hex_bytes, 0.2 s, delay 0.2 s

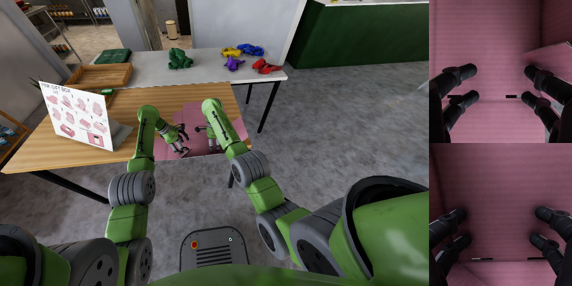R -7 653 487, 0 100 0, -15 0 99, 79, tips 18 -46 147, 18 48 147, -18 45 146, -18 -46 147. L -165 635 459, 43 90 6, 12 1 -99, 54, tips 19 35 146, 18 -35 146, -18 -35 146, -18 35 147. Base. Camera 1470, 0 80 60, 100 0 0

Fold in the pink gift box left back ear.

80080080080080080059C8008008008007F380480080E7FF8008008006B27846E785F8078CF8F2800800800800800800800800800800800800800800800
